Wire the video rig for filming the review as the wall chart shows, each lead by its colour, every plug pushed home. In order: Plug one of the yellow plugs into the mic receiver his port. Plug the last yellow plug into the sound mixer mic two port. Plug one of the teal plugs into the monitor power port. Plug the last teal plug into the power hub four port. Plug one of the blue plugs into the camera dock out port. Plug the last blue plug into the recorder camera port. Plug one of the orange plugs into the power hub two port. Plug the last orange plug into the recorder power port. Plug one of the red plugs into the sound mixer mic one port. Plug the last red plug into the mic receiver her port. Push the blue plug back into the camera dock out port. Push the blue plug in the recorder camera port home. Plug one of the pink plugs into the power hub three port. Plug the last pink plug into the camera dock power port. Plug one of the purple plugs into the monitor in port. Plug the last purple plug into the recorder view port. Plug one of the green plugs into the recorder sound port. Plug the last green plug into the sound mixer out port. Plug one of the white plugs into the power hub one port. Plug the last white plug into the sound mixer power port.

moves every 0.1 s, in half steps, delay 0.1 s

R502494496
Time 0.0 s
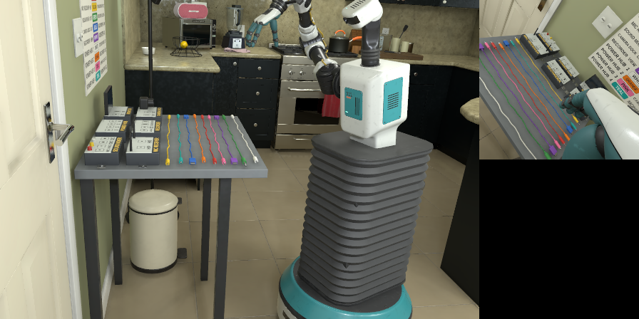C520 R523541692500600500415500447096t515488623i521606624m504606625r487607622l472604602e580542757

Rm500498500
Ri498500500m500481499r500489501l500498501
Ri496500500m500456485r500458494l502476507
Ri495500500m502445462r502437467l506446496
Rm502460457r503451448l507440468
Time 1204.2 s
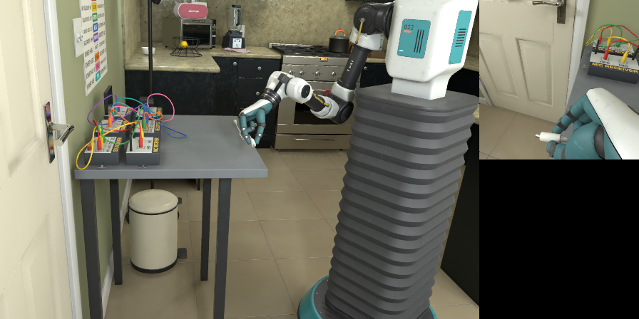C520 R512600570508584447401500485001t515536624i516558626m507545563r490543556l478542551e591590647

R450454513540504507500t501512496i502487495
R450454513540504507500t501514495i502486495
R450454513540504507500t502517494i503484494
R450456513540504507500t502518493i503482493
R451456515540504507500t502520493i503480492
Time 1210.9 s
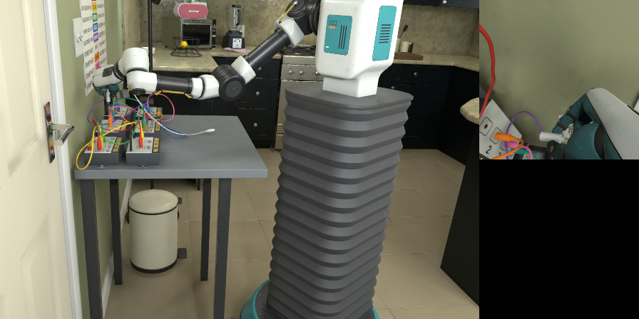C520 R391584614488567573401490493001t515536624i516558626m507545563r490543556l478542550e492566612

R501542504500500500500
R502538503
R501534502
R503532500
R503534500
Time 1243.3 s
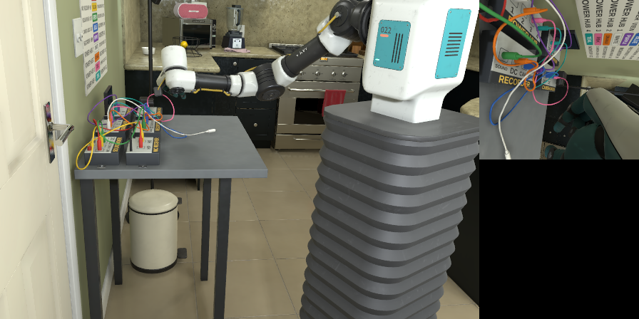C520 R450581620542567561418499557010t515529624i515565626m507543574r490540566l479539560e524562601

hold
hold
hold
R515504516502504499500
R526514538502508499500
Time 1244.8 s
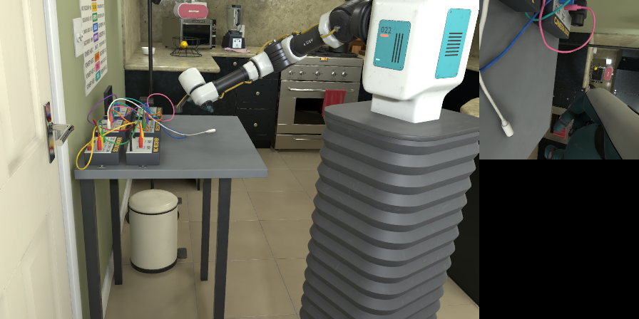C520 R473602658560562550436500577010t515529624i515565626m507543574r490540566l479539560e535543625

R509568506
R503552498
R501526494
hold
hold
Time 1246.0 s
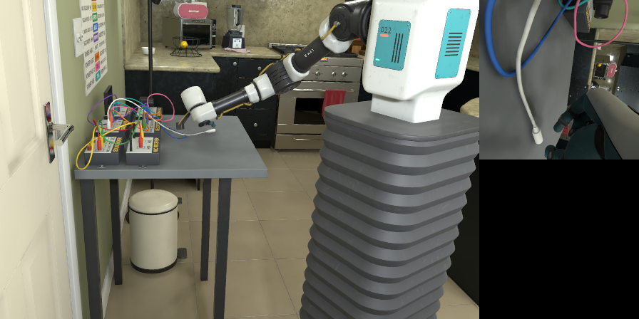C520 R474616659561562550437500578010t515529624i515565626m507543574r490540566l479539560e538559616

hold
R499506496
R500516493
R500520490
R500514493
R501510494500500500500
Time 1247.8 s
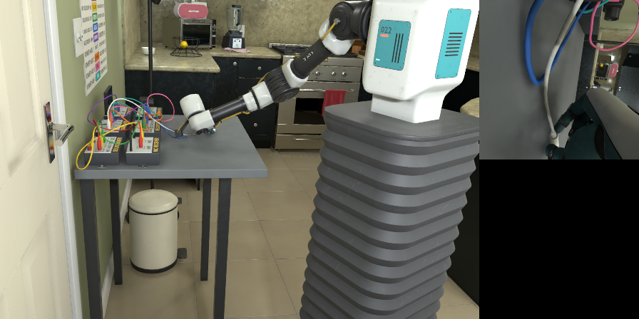C520 R474622658561561549437500578006t515532624i515563626m507543574r490540566l479539560e536565609

Rt501504500
Rt500504500i501493500
Rt500501500i501496499
Rt500505498i501491497m500500499l500500499
Rt501510496i502487495m500500497r500500497l500500497
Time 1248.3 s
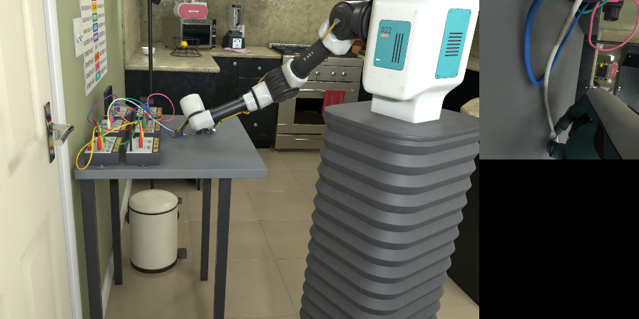C520 R474622658561561550437500578001t515535625i515560627m507543574r490540566l479539560e536565609

Rt502513495i503486494l501500497
Ri502487495m500500497r500500497
Ri502486495m500500497r500500497l501501498
Rt501512496m500500497l500500498
R503496498m500500497r500500497l500500498
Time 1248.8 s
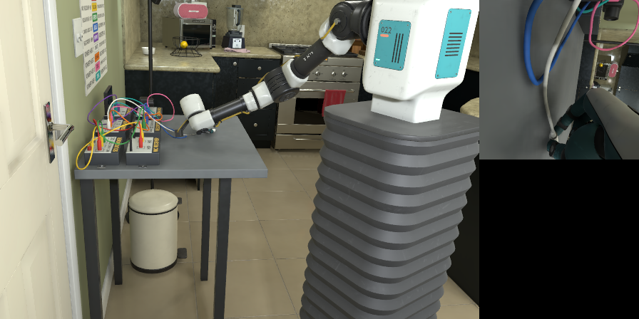C520 R474622658561561550437500578000t515536624i516558626m507544569r491540561l479540556e536565609

R503492498m500500497r500500497l500500498
R502488499
R502480499t501511497i502488496m500500497r500501498l500501498
R500476497t500507498i501492498m500500497l500501498
R502480496t501506498i501494498m500501498r499502499
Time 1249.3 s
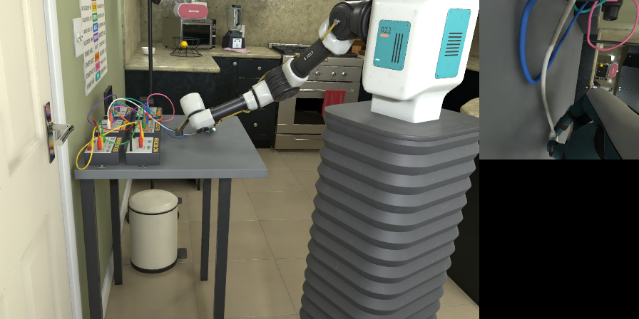C520 R474620658561562549437500578000t515536624i516558626m507544565r491540558l479540553e537563612

Rm500501500r499502500l500501500
Rm500500502l500500501
R502494499
hold
R500490497
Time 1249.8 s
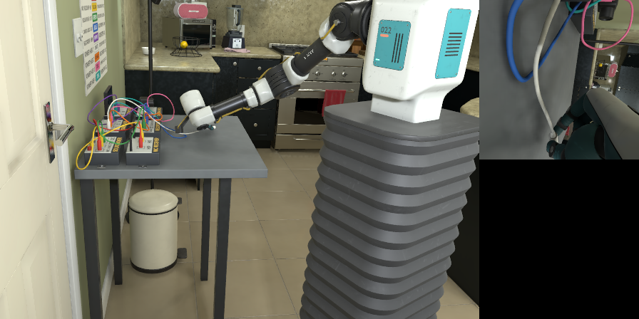C520 R474618658561562549437500578001t515536624i516558626m507544565r490542558l478541553e537562612

R497472492
R490448490
R481426484
R474416482498500501500
R463408481496500501500
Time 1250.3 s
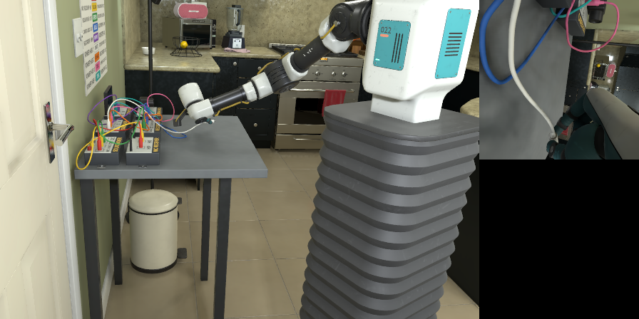C520 R471608656561562549437500578001t515536624i516558626m507544566r490542558l478541553e535555617

R456404481494500502500
R449400479494498505500
R444402475492496506500
R438404474488496507500
R434408472484494509500
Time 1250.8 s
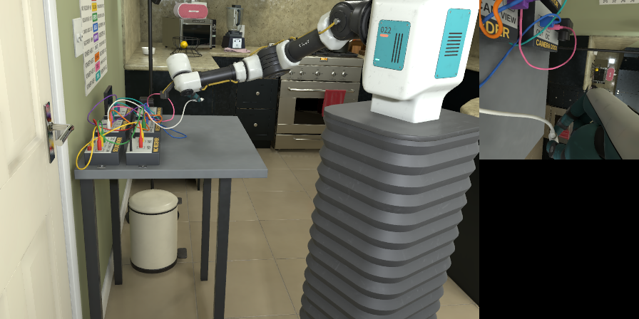C520 R460588652558566547436502577001t515536624i516558626m507544566r490542558l478541553e528547617

R430412467482494513500
R428416461481492514500
R429422453478492514500i501493498r500500501
R432426443478490517500
R434432432474490519500
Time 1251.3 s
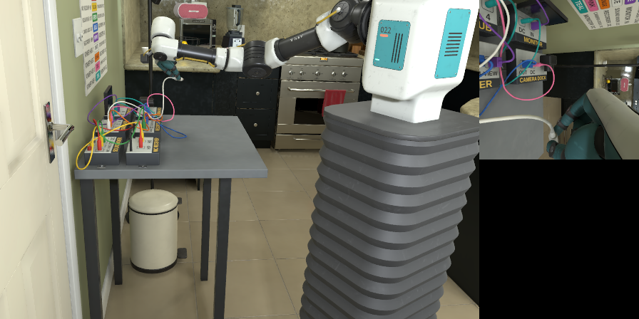C520 R442568643549578538432508573001t515536624i516558626m507544566r490542558l478541553e513545603

R437440427473488521500
R443452428470488520500
R448462431468488521500
R456476435468488521500
R463484441470488523500
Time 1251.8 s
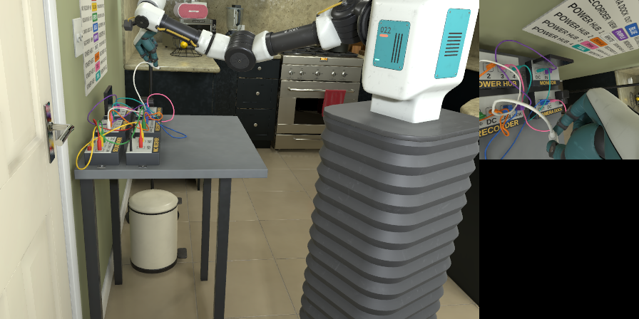C520 R425556626533592521424512563001t515536624i516558626m507544566r490542559l478541553e502537589

R470490447473490521500
R476492455475492516500t500507498i501492498
R482492463480494513500t500506498i501493498r500500499
R487492472483494510500
R494494485t501506499
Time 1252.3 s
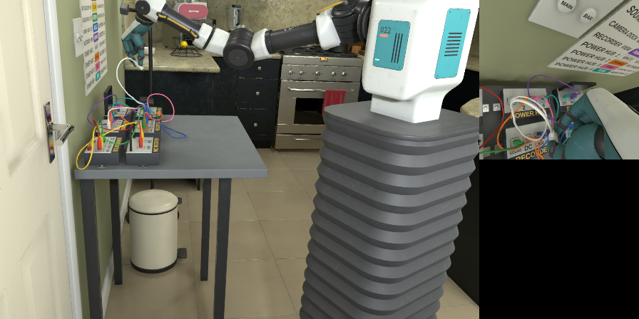C520 R416554613517599502417513554001t515536624i516558626m507544566r490542559l478541553e502536589

Ri501494498
hold
hold
hold
hold
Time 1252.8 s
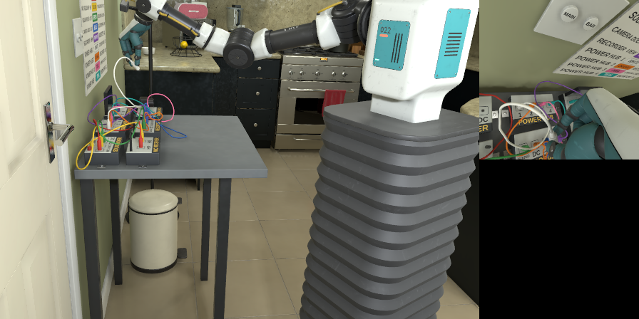C520 R414554611514599498416513552001t515535624i516558626m507544566r490542558l478541553e502535589

R507496500
R508498501
hold
R506496501
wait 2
B501496500
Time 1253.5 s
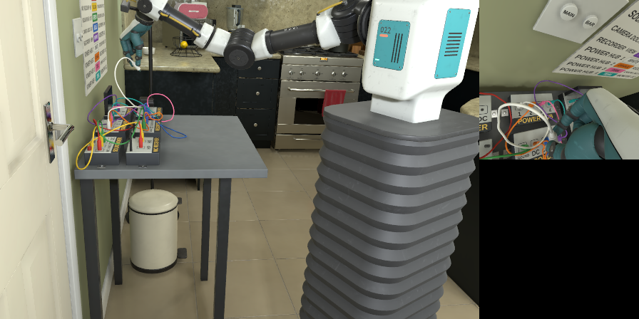C520 R415554611514599498416513552001t515535624i516558626m507544566r490542558l478541553e502536590

B505486500
B509474500
B511467500
R491506504500500500500 B510469500
B507480500
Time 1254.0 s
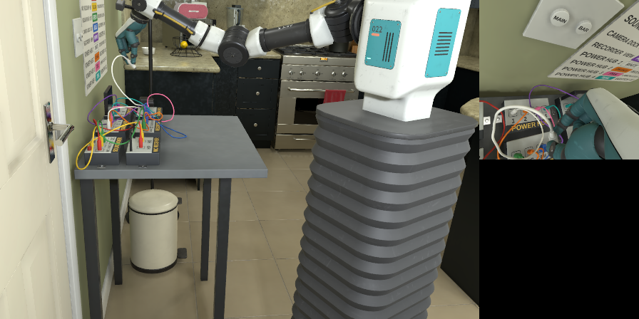C520 R408554617514599498416513552001t515535624i516558626m507544566r490542558l478541553e494535595

hold
R522478483
hold
hold
hold
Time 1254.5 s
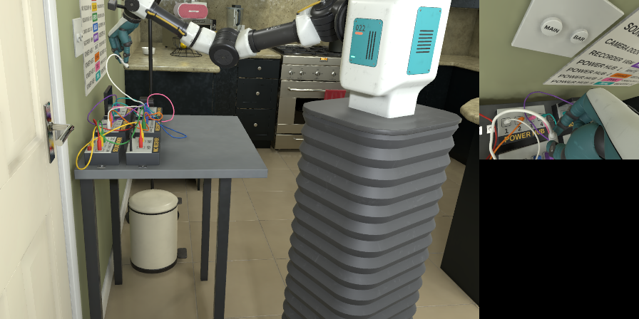C520 R404553619513599499415512552001t515535624i516558626m507544566r490542558l478541553e491537600

hold
hold
hold
hold
hold
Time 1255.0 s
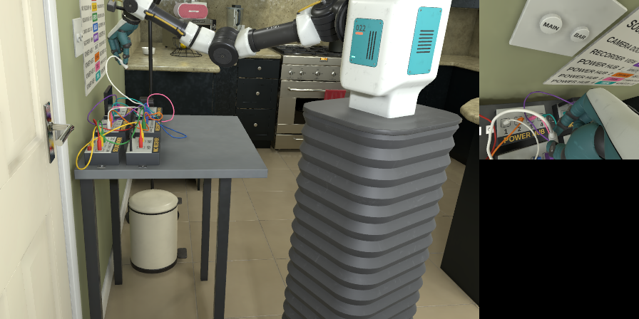C520 R402554620514599498416513552001t515535624i516558626m507544566r490542558l478541553e490536599

hold
R501500492494498505500
R500504483487496510500
R499506476480494513500
R500504470476492515500
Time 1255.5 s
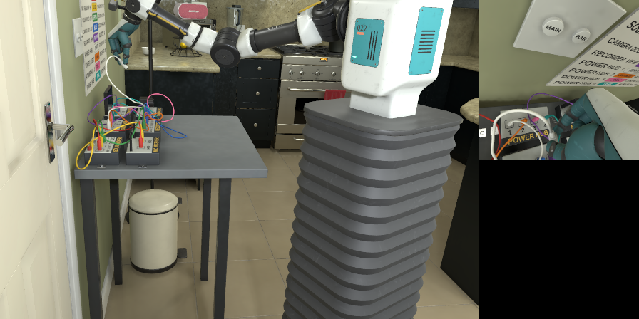C520 R402555617510599493414512550001t515535624i516558626m507544566r490542558l478541553e493538603

R499504466473490518500t501508497i501493498
R498506464472490519500t501510497i501491498m500500499
R498508464472492519500t501511496i502490497m500501498r500501499l500501499
R496508465472492519500t501511496i502488496r500501498
R496508465472490519500t501512496i502487495l500501499
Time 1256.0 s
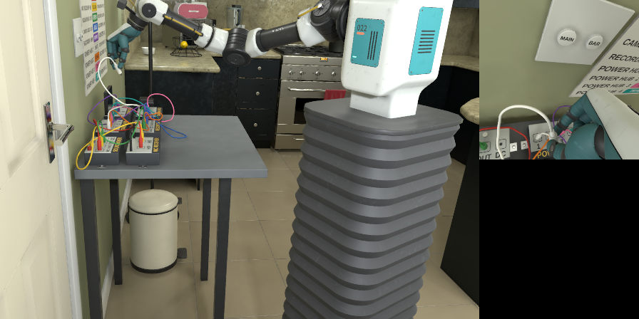C520 R401557609498597474410510542000t516536624i516559626m507544565r490542558l478541553e501537616

R495508464470490517500t501513496i502487495m500500499l500500499
R497508462470492517500
R497510462472492519500
R495516464472492519500
R493528465473492518500
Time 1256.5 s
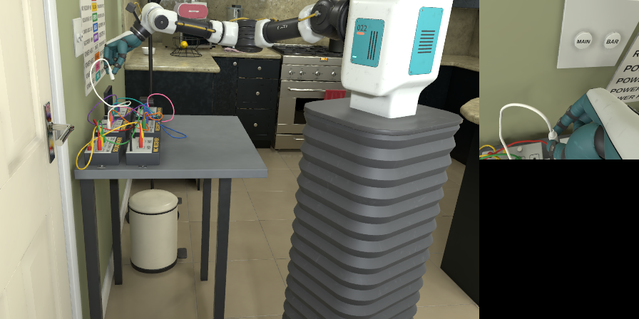C520 R399560599488587452406505533000t516537624i516558626m507545563r490543556l478542551e509528629

R491548472478494514500
R492566479486496511500t501511496i502489496
R490572487t500507498i501493498
R493574490t500506498i501494498m500500501r500500501l501500501
R494570492m500499502
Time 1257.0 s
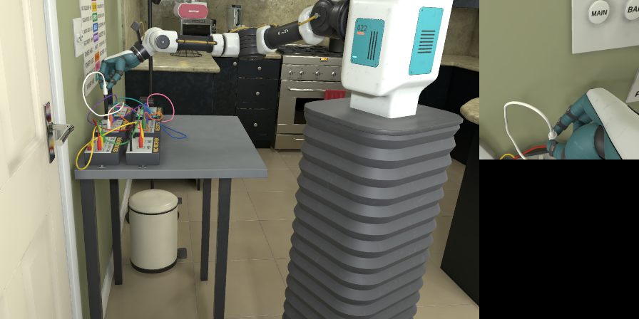C520 R396573593482576438404500528000t516537624i516558626m507545563r490543556l478542551e510537626

R497564492500500500500r500499502
R499554496l500499501
R503546498
R504540499
R503534498
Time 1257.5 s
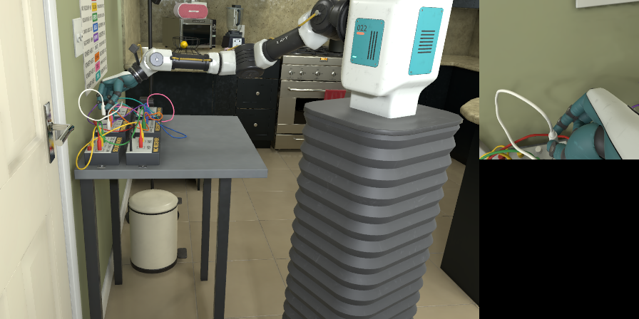C520 R394589592482576438404500527000t515536624i516559626m507544565r490542558l478541553e509549618

R502520499
R503506498
Rt500505499i501492498m499500501
hold
R504496499
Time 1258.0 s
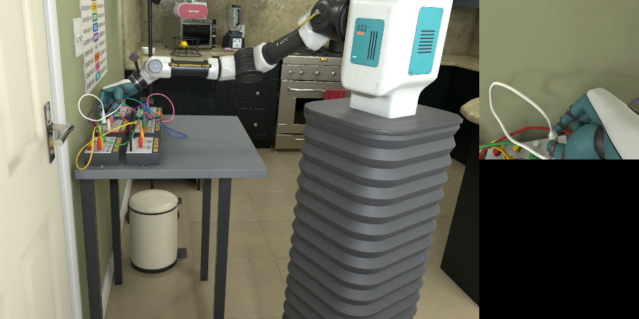C520 R394594592482576438404500528000t515536624i516559626m507544565r490542558l478541553e508552615

hold
hold
R502508499503498500500
R503520498504498499500
R503528498506498498500
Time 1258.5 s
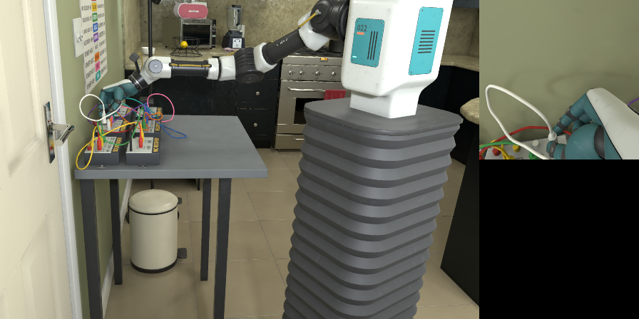C520 R394595592482577438404500527001t515535625i516558626m506544566r490542558l478541553e508552615

R503526498506498498500
R503522498
R503516498
R504512499
R504510499
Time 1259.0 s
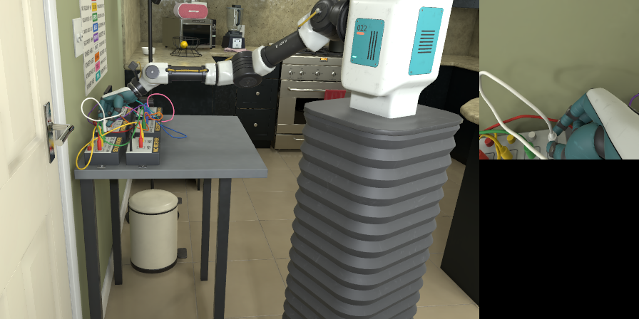C520 R394602592484579441403500526001t515535625i516558626m506544566r490542558l478541553e507555610

hold
hold
hold
hold
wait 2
R503494498
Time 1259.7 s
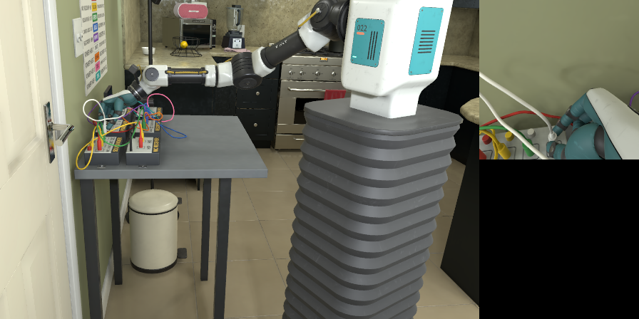C520 R394603592484579441403500526001t515535625i516558626m506544566r490542558l478541553e507555610

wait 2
R500498497t501509497i501490497
R500500497t501510497m500501498r500501499l501501499
R500500497i502489497r500501498
R502500496m500501498l500501499
hold
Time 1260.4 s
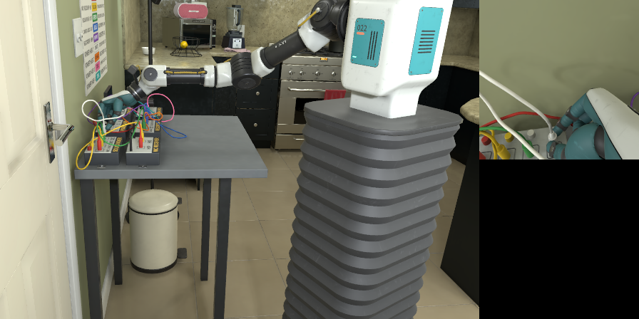C520 R394604592484579441403500526001t515535624i516557626m506545564r490543557l479541552e506555608

R503498498
hold
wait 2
R504496499
R506498501
R506502501
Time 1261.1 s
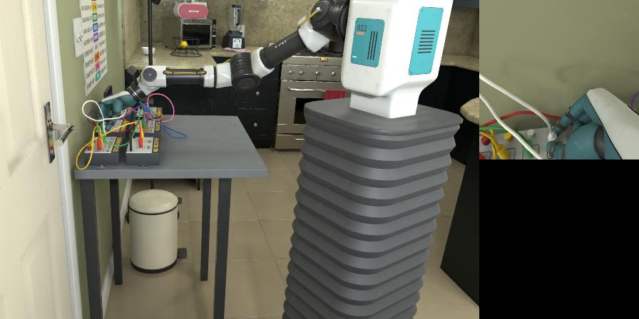C520 R393605592484579441403500526001t515535624i516557626m506545563r490543557l478542551e506555608

R506502501
R504502499
R504502499
R506502498t501512497i502488496m500500499l500500499
R506504498t501514496i502486495
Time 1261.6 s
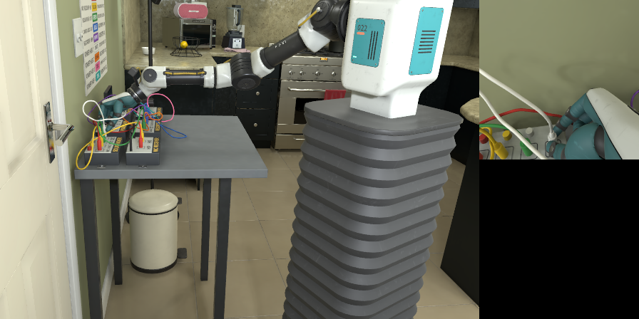C520 R394606592484579441403500526001t515535624i516557626m506545563r490543557l478542551e506556607

R506506498t501516495i502484494
R506508498t501518494i502482493
Rt501520493i503480492
Rt502521492i504478491
R503502498t502521492
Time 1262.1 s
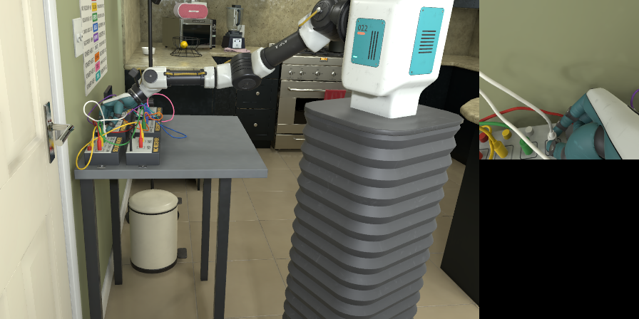C520 R394606592483579440403499526000t516536625i516557626m506545563r490543556l478542551e506556607

R502500496
R502498496
hold
hold
R505500496
R505504496
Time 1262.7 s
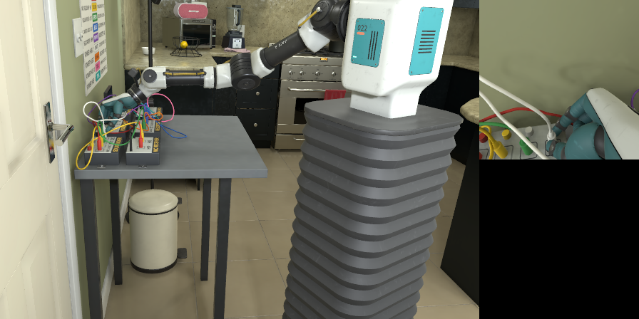C520 R394606592484579441403500526000t516536625i517557626m506545563r490543556l478542551e506556607

R506506498
R506506498
hold
hold
R505504496
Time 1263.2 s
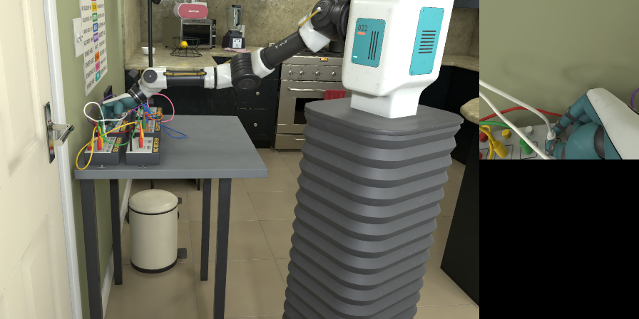C520 R394606592484579440403499526000t516536625i517557626m506545563r490543556l478542551e506556607

R505502496
R505498496
hold
R505498496
hold
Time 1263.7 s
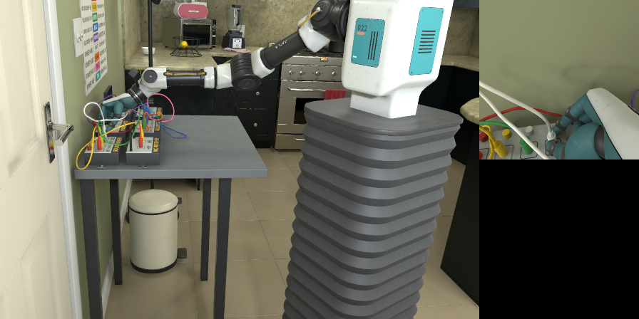C520 R394606592484579441403500526000t516536625i517557626m506545563r490543556l478542551e506556607

hold
Rt501511497i501488496
Rt501500500i500499500
Rt500498500i500502500
Rt500496500i500504500
Rt499494499i499507499m500500502r500499502l500499501
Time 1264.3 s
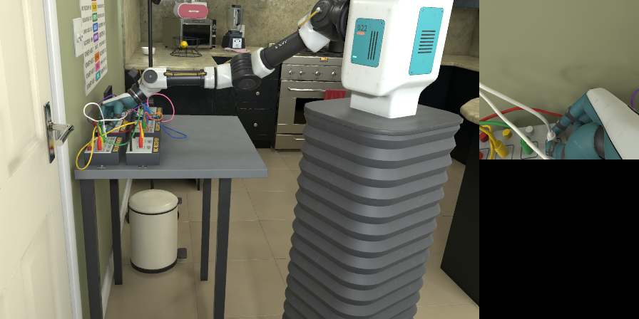C520 R394606592484579441403500526003t516534625i517558627m506545563r490543556l478542551e506556608

Ri499505499m500498506r500499504l501497503
R504494499t500499500i499502499m500499504l500499504
Rt500501500m500499507r500497504l501499503
Rr500499505l501500505
Rm500500505
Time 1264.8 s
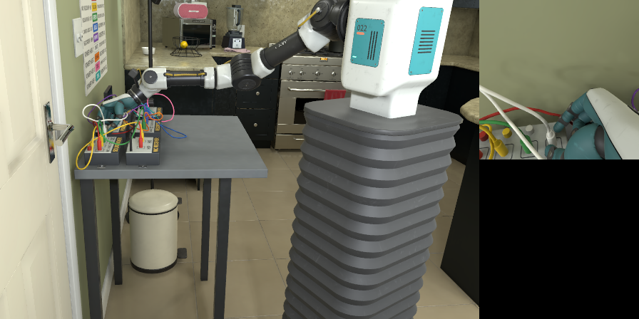C520 R394607592484579441403500526009t515530624i516564625m506544568r490541561l478540554e506556608

R503490498r500501503l500500504
R502484496m500500502r500500502
R501478494
R502476493m500500501
R502480493
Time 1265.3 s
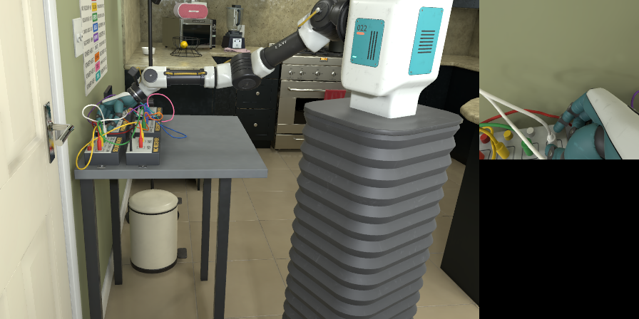C520 R394605592484579441403500526008t515531624i516564625m506543574r490540566l478539560e506556608

hold
hold
hold
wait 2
Rt500504500i500496500
R504496495
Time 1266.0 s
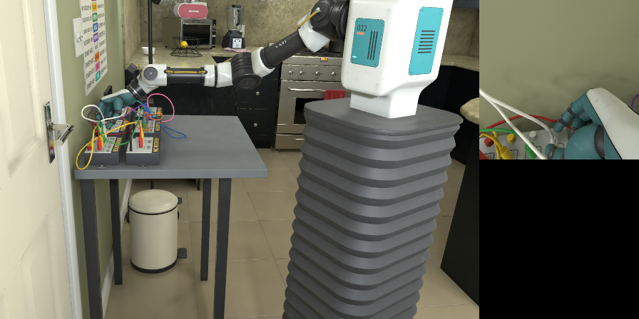C520 R394603591484579441403500526008t515531624i516563625m506543574r490540566l478539560e506555609

Rt500504500i500495500
Rt499504500i500495500
Rt499504500i500495500
Rt500504500i501495500
Rt500499500i501495500
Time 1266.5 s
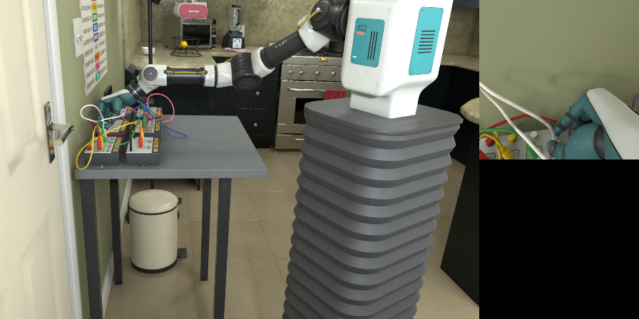C520 R394603591484579441403500526000t515537625i516556626m506543574r490540566l478539560e506555608

Rt501507497i501493497m500500499r500500499l501500499
Rt501515495i502486494m500500497r500500497l501500497
Rt502523491i504480490
Rm500500497r500500497l501500497
Rt502521492i504479491m500500497r500500497l500500498
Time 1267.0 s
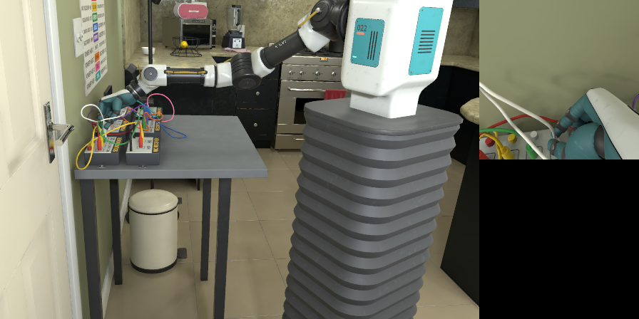C520 R394603591484579441403500526000t515538624i516554625m506544571r490540563l479539557e506555608

Rt503522492m500500497l500500498
R504500499t503522491i504478490m500500497r500500497l500500498
R506504501m500500497l500501498
R507510502t502523490i504477489m500500497r500501497l500501498
R507512502m500500497l500501498
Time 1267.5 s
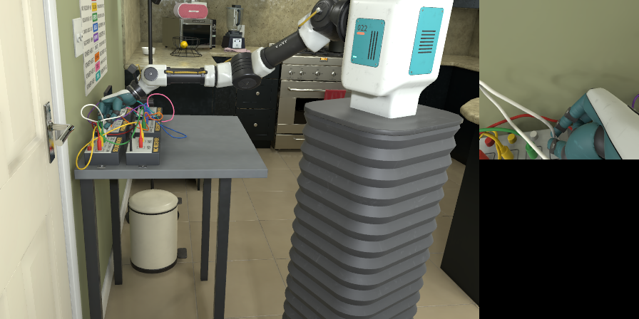C520 R394603591484579441403500526000t516539624i517554626m506544567r491540559l479540554e506555608

Rt502522491m500500497l500501498
Rm500501498r499501498
hold
hold
Rr500502499
